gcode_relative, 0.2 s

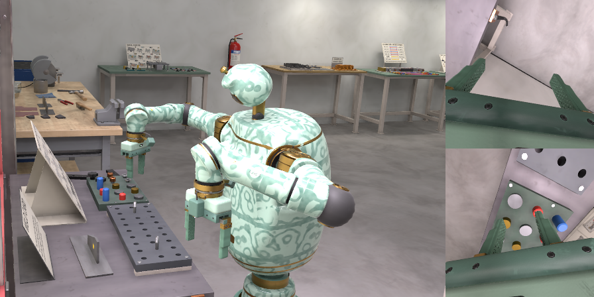R 375 -397 126, -1 0 -100, 79 61 -1, 50. L 390 399 196, -1 0 -100, -34 94 0, 110. Base. Camera 819 1518 728, -37 -90 -25, -93 36 6

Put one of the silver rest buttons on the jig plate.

T1 G91 G1 X-7.6 Y1.0 Z-38.9 A0.3 B0.0 C4.3 S50.5
